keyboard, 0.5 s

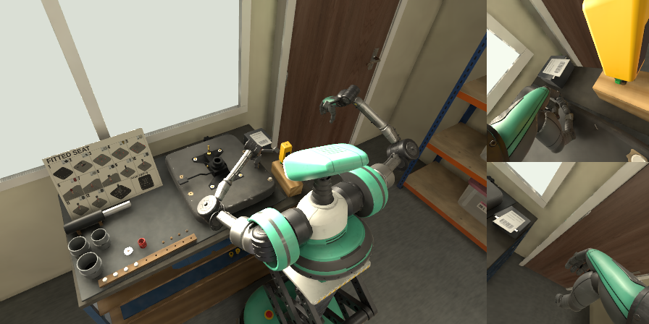R 423 860 1185, 11 99 9, -40 -4 92, 55, tips 15 12 125, 21 82 126, 4 82 126, -13 83 122, -28 85 109. L 88 1073 1060, 3 100 -5, -8 -5 -100, 4, tips 17 -33 107, 20 -59 108, 6 -45 63, -11 -43 56, -22 -42 51. Base. Camera 1914, 1 71 71, 100 -2 0

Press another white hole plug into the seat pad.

L> a31 r19 s31 z7 thumb -1 9 2 index -2 -11 2 middle 0 0 3 ring 0 1 2 little -1 0 2
